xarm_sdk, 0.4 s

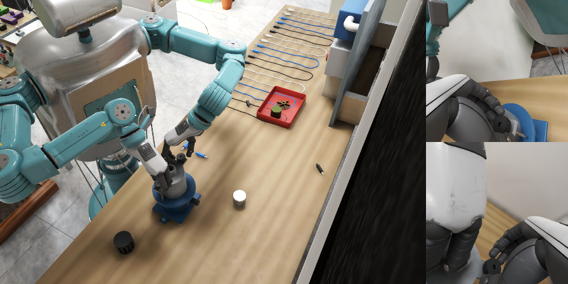R 507 -90 174, 0 0 -100, 100 -7 0, 28, tips 15 26 125, 21 68 125, 3 68 126. L 476 13 174, 0 -1 -100, 44 90 0, 30, tips 16 -24 125, 21 -69 126, 4 -70 126. Camera 1016 -354 920, -50 46 -73, 70 71 -3
right.set_servo_cartesian([506.9, -89.5, 174.3, 179.8, 0.3, 85.8])
right.set_gripper_position(244)
right.move_thumb(14.8, 25.6, 124.5)
right.move_index(21.3, 67.9, 125.1)
right.move_middle(3.4, 68.4, 125.7)
left.set_servo_cartesian([476.0, 13.4, 173.7, -179.7, 0.1, 153.8])
left.set_gripper_position(269)
left.move_thumb(15.8, -24.2, 124.7)
left.move_index(21.3, -69.3, 125.7)
left.move_middle(3.7, -69.8, 125.8)

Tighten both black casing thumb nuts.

right.set_servo_cartesian([504.5, -90.1, 174.4, 180.3, -0.3, 123.0])
right.set_gripper_position(264)
right.move_thumb(15.0, 24.8, 124.5)
right.move_index(21.3, 68.9, 125.0)
right.move_middle(4.4, 69.9, 125.7)
left.set_servo_cartesian([475.8, 12.9, 174.4, -180.5, 0.2, 190.8])
left.set_gripper_position(284)
left.move_thumb(15.4, -23.8, 124.6)
left.move_index(21.3, -70.3, 125.7)
left.move_middle(3.7, -71.2, 125.8)
